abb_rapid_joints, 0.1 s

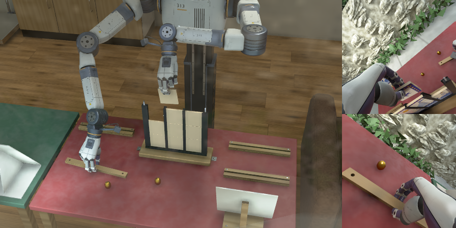R joints 68 39 -112 63 40 -27 75, 656 -327 15, 0 0 -100, 99 -13 0, 19, tips 14 29 124, 24 63 125, 6 63 125, -10 43 56, -22 42 51. L joints 95 14 -90 107 58 -97 89, 511 -28 361, 1 11 -99, -100 -1 -1, 3, tips 15 -38 124, 24 -55 126, 7 -56 125, -10 -43 56, -22 -41 51. Torso joints 826. Base. Camera 1880 337 1419, -74 -19 -64, -22 97 -4
T_ROB_R: MoveAbsJ [67.7,38.9,-111.9,62.8,40.5,-27.4,75.2], vmax, fine, tool0;
T_ROB_R: g_MoveTo 19.2;
T_ROB_R: Set_thumb [13.8,28.7,124.4];
T_ROB_R: Set_index [23.8,63.0,125.3];
T_ROB_R: Set_middle [5.6,62.9,125.4];
T_ROB_R: Set_ring [-9.8,42.9,55.9];
T_ROB_R: Set_little [-21.9,42.0,51.0];
T_ROB_L: MoveAbsJ [95.2,13.8,-90.1,107.0,58.0,-96.7,89.4], vmax, fine, tool0;
T_ROB_L: g_MoveTo 2.8;
T_ROB_L: Set_thumb [15.3,-37.5,124.4];
T_ROB_L: Set_index [24.3,-54.8,125.8];
T_ROB_L: Set_middle [6.6,-56.0,125.1];
T_ROB_L: Set_ring [-10.4,-43.1,55.7];
T_ROB_L: Set_little [-21.8,-41.4,50.9];
Set_torso [826.1];
Set_base [0.0,0.0,0.0];

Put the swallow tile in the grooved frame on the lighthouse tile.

T_ROB_R: MoveAbsJ [67.7,38.9,-111.9,62.9,40.4,-27.5,75.3], vmax, fine, tool0;
T_ROB_R: g_MoveTo 4.6;
T_ROB_R: Set_thumb [13.9,42.7,120.5];
T_ROB_R: Set_index [22.6,57.2,123.4];
T_ROB_R: Set_middle [5.7,54.5,121.8];
T_ROB_R: Set_ring [-9.9,43.2,55.7];
T_ROB_R: Set_little [-21.6,42.1,51.1];
T_ROB_L: MoveAbsJ [94.7,5.3,-89.8,100.8,57.9,-98.6,90.9], vmax, fine, tool0;
T_ROB_L: g_MoveTo 0.0;
T_ROB_L: Set_thumb [17.3,-47.5,121.4];
T_ROB_L: Set_index [22.8,-49.7,124.3];
T_ROB_L: Set_middle [5.9,-52.1,123.3];
T_ROB_L: Set_ring [-10.1,-42.6,55.7];
T_ROB_L: Set_little [-21.2,-40.9,51.7];
